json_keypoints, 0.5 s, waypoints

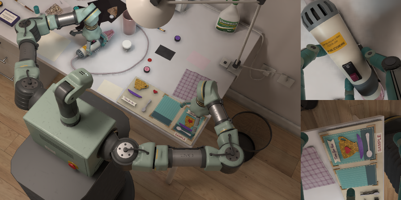R 429 -337 106, 0 0 -100, -76 66 0, 142, tips 0 -82 147, 71 41 147, -71 41 147. L 527 290 28, 0 0 -100, 24 97 0, 67, tips 0 29 152, 40 -26 147, -40 -27 147. Base. Camera -383 -464 1678, 43 19 -88, 53 -85 8
{"right": {"points": [429.1, -337.0, 226.4, 490.1, -389.6, 106.0, 367.6, -283.4, 106.7], "thumb": [0.0, -81.8, 146.7], "index": [70.7, 40.7, 146.7], "middle": [-70.7, 40.7, 146.7]}, "left": {"points": [527.4, 290.1, 148.2, 537.5, 331.9, 28.1, 516.6, 247.8, 28.3], "thumb": [0.0, 28.5, 152.2], "index": [39.6, -26.1, 147.0], "middle": [-39.9, -26.8, 147.0]}, "base": [0.0, 0.0, 0.000]}

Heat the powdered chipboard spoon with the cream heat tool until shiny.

{"right": {"points": [429.5, -336.8, 226.3, 490.4, -389.5, 106.0, 368.0, -283.3, 106.6]}, "left": {"points": [516.5, 285.9, 206.3, 524.7, 320.3, 86.2, 507.7, 251.4, 86.3], "thumb": [0.0, 10.2, 146.7], "index": [43.9, -12.7, 146.5], "middle": [-44.8, -14.4, 146.8]}, "base": [0.4, -0.3, 0.000]}
